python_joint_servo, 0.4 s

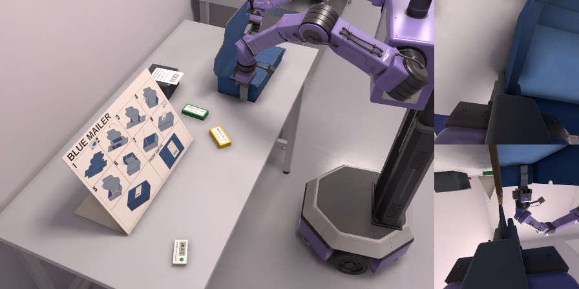R joints 90 38 54 57 56 -89 81, 620 -154 139, 6 100 -1, -99 6 -9, 7. L joints 120 -3 26 78 -15 -56 42, 557 75 21, 1 1 -100, -16 -99 -1, 14. Torso joints 698. Base. Camera 326 1332 1060, 18 -67 -72, -97 -26 0
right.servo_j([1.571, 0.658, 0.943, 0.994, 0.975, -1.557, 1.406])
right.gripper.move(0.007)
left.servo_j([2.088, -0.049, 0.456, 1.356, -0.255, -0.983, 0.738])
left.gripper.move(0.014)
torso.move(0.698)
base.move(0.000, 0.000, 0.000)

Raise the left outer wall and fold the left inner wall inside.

right.servo_j([1.559, 0.697, 0.945, 0.926, 0.985, -1.682, 1.490])
right.gripper.move(0.026)
left.servo_j([2.088, -0.043, 0.450, 1.364, -0.261, -0.973, 0.732])
left.gripper.move(0.004)
